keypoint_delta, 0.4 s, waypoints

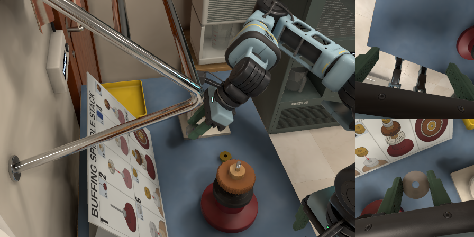R 52 669 609, -57 82 0, -2 -1 100, 40. L 239 552 226, 0 100 0, -34 0 94, 110. Base. Camera 828, 1 72 69, 100 -2 0

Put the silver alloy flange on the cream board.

R445571584505500498496500478 L500500500500501500500501500 B500500500
